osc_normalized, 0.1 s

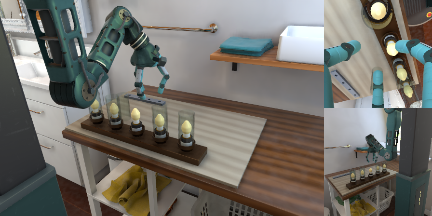R 367 -11 208, 0 0 -100, -64 77 0, 62, tips 0 -39 152, 34 20 152, -34 20 152. Base. Camera -256 -492 528, 74 51 -44, 55 -84 -4

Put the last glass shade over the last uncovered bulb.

[0.051, 0.121, -0.006, -0.007, 0.000, 0.014, 0.16, 0.000, 0.000, 0.000, 0.000, 0.000, 0.000, 0.000, 0.000, 0.000, 0.000, 0.000, 0.000]
